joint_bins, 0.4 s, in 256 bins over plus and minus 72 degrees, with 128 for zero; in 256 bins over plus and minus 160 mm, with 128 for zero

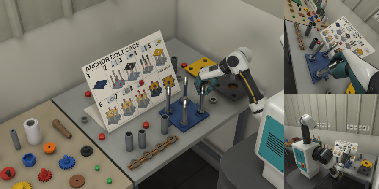R joints 20 1 112 30 -95 -31, 503 -145 141, 9 8 -99, 72 69 12, 10, tips 16 37 125, 23 63 127, 4 61 128, -10 40 66, -21 39 59. Torso joints 379. Base. Camera -388 781 1237, 62 -43 -66, -58 -81 -2

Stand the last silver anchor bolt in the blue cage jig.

127 128 128 127 129 129 0 128 128 128 128 128 128 128 128 128 128 128 128 128 128 128 128 128 128 128
